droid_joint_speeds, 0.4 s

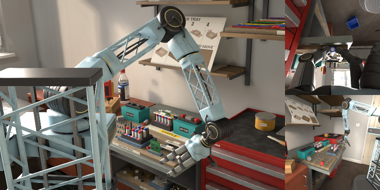R joints 36 65 -36 116 82 74 89, 402 -365 895, 45 49 -75, -73 69 1, 14, tips 0 -20 176, 30 123 158, 0 17 178, -30 124 158. Torso joints 666. Base. Camera -934 -416 1633, 94 16 -31, 16 -99 -4

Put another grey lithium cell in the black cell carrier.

[-0.06, -0.13, -0.08, 0.07, -0.09, 0.06, 0.02, 1.00, 0.000, 0.021, -0.008, 0.000, -0.028, 0.022, 0.000, -0.034, -0.017, 0.000, -0.024, 0.017, 0.000, 0.000, 0.000, 0.000]
